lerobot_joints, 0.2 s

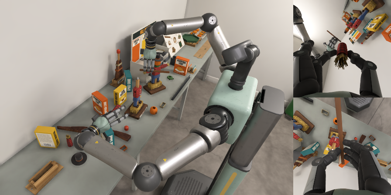R joints 142 8 -129 81 -72 55 36, 562 -89 421, 0 0 -100, -45 89 0, 4, tips 0 -12 144, 23 10 146, 0 10 146, -23 10 146. L joints 71 69 -69 79 -49 75 -18, 558 293 350, 2 -100 -8, 86 6 -50, 24, tips 0 21 144, 23 -78 145, 0 -20 146, -23 -84 143. Torso joints 727. Base. Camera 77 906 1095, 34 -70 -63, -87 -48 6
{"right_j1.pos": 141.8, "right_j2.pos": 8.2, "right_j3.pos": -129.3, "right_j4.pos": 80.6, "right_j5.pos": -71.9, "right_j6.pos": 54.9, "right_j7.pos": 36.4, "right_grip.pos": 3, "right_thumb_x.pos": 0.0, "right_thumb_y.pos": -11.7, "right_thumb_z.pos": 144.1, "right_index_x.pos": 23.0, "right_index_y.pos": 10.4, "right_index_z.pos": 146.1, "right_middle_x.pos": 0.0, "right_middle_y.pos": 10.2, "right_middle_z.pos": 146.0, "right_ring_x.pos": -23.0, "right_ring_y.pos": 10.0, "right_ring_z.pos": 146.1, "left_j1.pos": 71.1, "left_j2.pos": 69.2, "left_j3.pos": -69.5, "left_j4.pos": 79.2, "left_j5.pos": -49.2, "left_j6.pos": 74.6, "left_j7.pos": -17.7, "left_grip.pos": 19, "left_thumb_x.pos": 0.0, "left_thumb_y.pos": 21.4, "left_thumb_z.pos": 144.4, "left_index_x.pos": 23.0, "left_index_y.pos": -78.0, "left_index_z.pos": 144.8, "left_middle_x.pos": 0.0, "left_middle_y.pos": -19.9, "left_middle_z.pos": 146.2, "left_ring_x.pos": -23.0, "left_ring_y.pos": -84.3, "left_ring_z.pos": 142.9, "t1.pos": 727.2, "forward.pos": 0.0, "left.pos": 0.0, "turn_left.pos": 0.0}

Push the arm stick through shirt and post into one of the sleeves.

{"right_j1.pos": 141.7, "right_j2.pos": 8.3, "right_j3.pos": -129.4, "right_j4.pos": 80.5, "right_j5.pos": -71.9, "right_j6.pos": 54.9, "right_j7.pos": 36.3, "right_grip.pos": 0, "right_thumb_x.pos": 0.0, "right_thumb_y.pos": 10.1, "right_thumb_z.pos": 132.5, "right_index_x.pos": 23.0, "right_index_y.pos": -1.0, "right_index_z.pos": 141.4, "right_middle_x.pos": 0.0, "right_middle_y.pos": -0.6, "right_middle_z.pos": 141.4, "right_ring_x.pos": -23.0, "right_ring_y.pos": -1.9, "right_ring_z.pos": 141.1, "left_j1.pos": 71.2, "left_j2.pos": 69.1, "left_j3.pos": -69.5, "left_j4.pos": 79.2, "left_j5.pos": -49.3, "left_j6.pos": 74.5, "left_j7.pos": -17.7, "left_grip.pos": 7, "left_thumb_x.pos": 0.0, "left_thumb_y.pos": 7.4, "left_thumb_z.pos": 139.4, "left_index_x.pos": 23.0, "left_index_y.pos": -77.7, "left_index_z.pos": 145.0, "left_middle_x.pos": 0.0, "left_middle_y.pos": 2.1, "left_middle_z.pos": 137.3, "left_ring_x.pos": -23.0, "left_ring_y.pos": -88.7, "left_ring_z.pos": 139.9, "t1.pos": 727.2, "forward.pos": 0.0, "left.pos": 0.0, "turn_left.pos": 0.0}
